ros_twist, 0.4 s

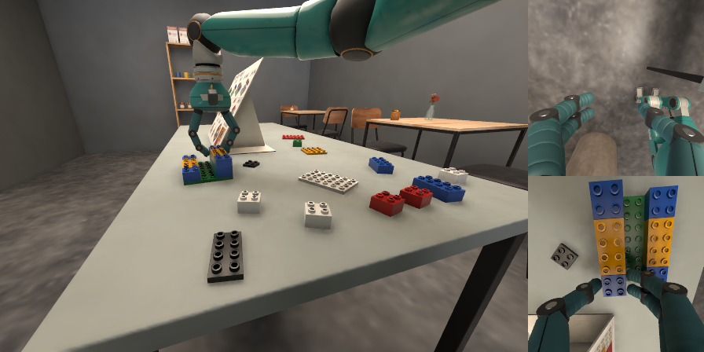R 661 -130 43, 1 0 -100, 8 100 0, 33, tips 0 -28 145, 12 22 146, -12 23 146. L 331 391 195, 0 0 -100, 0 -100 0, 60, tips 0 39 145, 12 -38 147, -12 -38 147. Base. Camera 171 -39 150, 85 -39 -35, -42 -91 0

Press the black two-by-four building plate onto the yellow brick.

right_twist: {linear: {x: -0.001, y: -0.001, z: 0.053}, angular: {x: 0.00, y: 0.00, z: 0.00}}
right_gripper: {position: 0.043}
right_thumb: {thumb_x: 0.000, thumb_y: 0.000, thumb_z: 0.002}
right_index: {index_x: 0.000, index_y: 0.008, index_z: 0.000}
right_middle: {middle_x: 0.000, middle_y: 0.006, middle_z: 0.000}
left_twist: {linear: {x: 0.000, y: 0.000, z: 0.000}, angular: {x: 0.00, y: 0.00, z: 0.00}}
left_gripper: {position: 0.060}
left_thumb: {thumb_x: 0.000, thumb_y: 0.000, thumb_z: 0.000}
left_index: {index_x: 0.000, index_y: 0.000, index_z: 0.000}
left_middle: {middle_x: 0.000, middle_y: 0.000, middle_z: 0.000}
cmd_vel: {linear: {x: 0.000, y: 0.000}, angular: {z: 0.000}}
